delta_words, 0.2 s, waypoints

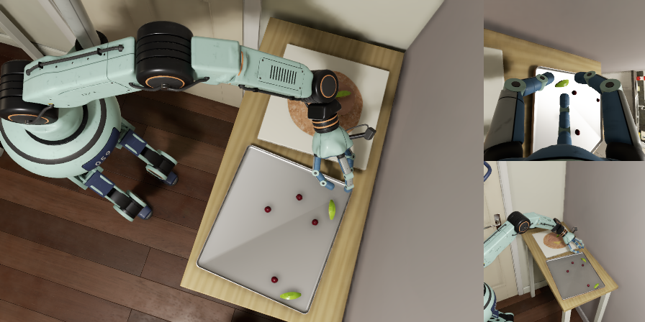R 243 963 196, 32 58 -75, -68 -40 -61, 38, tips 0 -27 147, 23 13 147, -24 14 146. Base. Camera 1036, 0 97 25, 100 0 0

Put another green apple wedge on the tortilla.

R left 7 down 24 near 52 cw 6 tipright 1 open 1t500500500i500500500m500500500 B500500500
